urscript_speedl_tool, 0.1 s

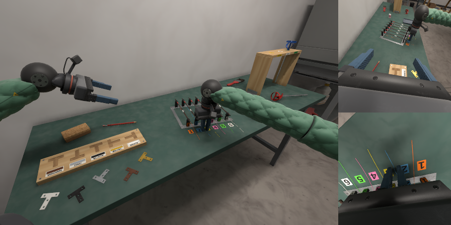R 179 466 592, 0 100 0, -97 0 -22, 13. L -225 248 531, 76 46 45, 47 8 -88, 110. Camera 1278, 0 53 85, 100 0 0

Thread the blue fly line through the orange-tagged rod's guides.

speedl(in_tool([0.006, 0.007, 0.000, -0.01, 0.02, 0.00]), a=5) # right
rq_move(235) # right
speedl(in_tool([0.000, 0.000, 0.000, 0.00, 0.00, 0.00]), a=5) # left
rq_move(0) # left
